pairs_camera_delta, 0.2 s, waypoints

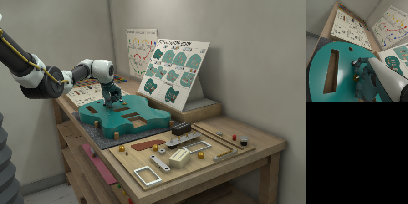R -194 26 1245, 7 95 30, 3 -30 95, 9, tips 7 30 106, 29 64 108, 7 45 75, -10 41 67, -21 40 60. Base. Camera 1272, -7 -95 -30

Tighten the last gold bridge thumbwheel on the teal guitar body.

position x=+0 y=+0 z=+0 grip=-7 thumb thumb_x=+1 thumb_y=+6 thumb_z=-1 index index_x=-1 index_y=-6 index_z=-1 middle middle_x=+0 middle_y=+0 middle_z=+0 ring ring_x=+0 ring_y=+0 ring_z=-1 little little_x=+0 little_y=+0 little_z=+0 | base forward=+0 left=+0 turn_left=+0.0
